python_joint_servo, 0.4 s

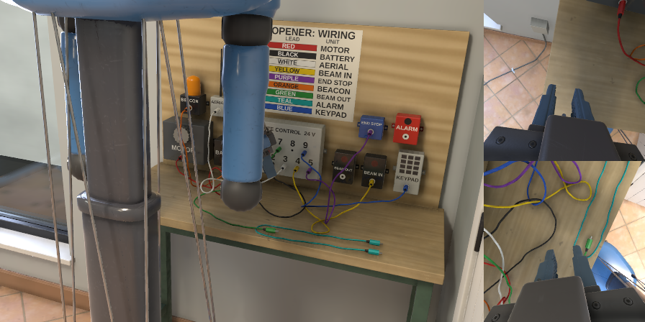R joints -19 -16 139 -23 -113 67, 342 -208 176, 24 -30 -93, -84 -54 -4, 27. L joints 25 -15 139 9 -103 -21, 369 310 185, 39 0 -92, 1 -100 0, 27. Torso joints 778. Base. Camera -986 -597 699, 89 32 -34, 35 -94 3
right.servo_j([-0.340, -0.281, 2.418, -0.400, -1.974, 1.163])
right.gripper.move(0.027)
left.servo_j([0.433, -0.266, 2.434, 0.165, -1.800, -0.360])
left.gripper.move(0.027)
torso.move(0.778)
base.move(0.000, 0.000, 0.000)

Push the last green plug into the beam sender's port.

right.servo_j([-0.300, -0.374, 2.233, -0.362, -1.894, 1.592])
